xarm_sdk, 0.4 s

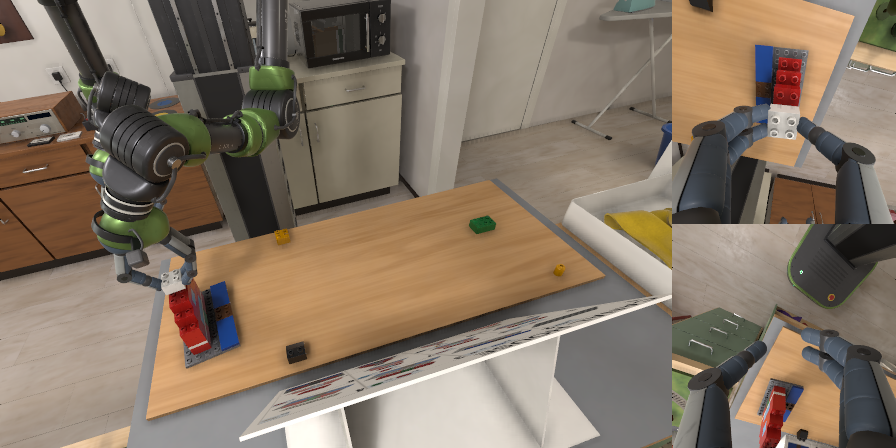R 318 -154 139, 0 0 -100, -65 76 0, 37, tips 0 -28 146, 12 27 146, -12 27 146. L 546 -33 150, -2 4 -100, 28 -96 -4, 25, tips 0 20 144, 12 -22 146, -12 -22 146. Camera 941 230 547, -76 4 -64, 13 99 -9
right.set_servo_cartesian([318.1, -153.7, 139.2, 179.9, -0.1, -139.6])
right.set_gripper_position(252)
right.move_thumb(0.0, -27.7, 145.5)
right.move_index(11.5, 26.7, 146.3)
right.move_middle(-11.5, 26.9, 146.4)
left.set_servo_cartesian([545.6, -32.6, 149.7, -177.5, 0.5, 16.6])
left.set_gripper_position(169)
left.move_thumb(0.0, 20.4, 143.6)
left.move_index(11.5, -21.8, 145.8)
left.move_middle(-11.5, -21.9, 145.7)

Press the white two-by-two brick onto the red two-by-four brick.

right.move_thumb(0.0, -27.3, 145.3)
right.move_index(11.5, 26.8, 146.3)
right.move_middle(-11.5, 26.4, 146.3)
left.set_servo_cartesian([547.2, -33.7, 139.6, -177.1, 0.7, 16.6])
left.set_gripper_position(71)
left.move_thumb(0.0, -5.6, 132.6)
left.move_index(11.5, 3.2, 135.8)
left.move_middle(-11.5, 2.1, 135.7)
